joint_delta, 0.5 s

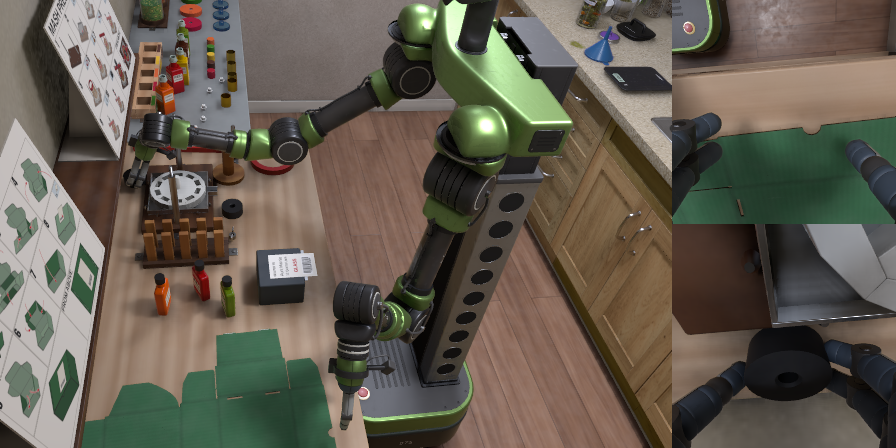R joints -1 49 56 -41 -83 -83, 822 -280 33, 40 0 -92, -1 100 0, 50, tips 0 -32 145, 12 36 146, -12 34 147. L joints 42 10 135 -25 -110 -158, 342 509 82, 0 0 -100, 17 99 0, 90, tips 0 54 145, 12 -53 147, -12 -53 147. Torso joints 507. Base. Camera 550 1103 1170, -17 -70 -69, -98 15 9

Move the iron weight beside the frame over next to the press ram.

R465424794521366315485t500521494i500486498m500478495 L500500500500500500499t500500500i500500499m500500499 B500500500
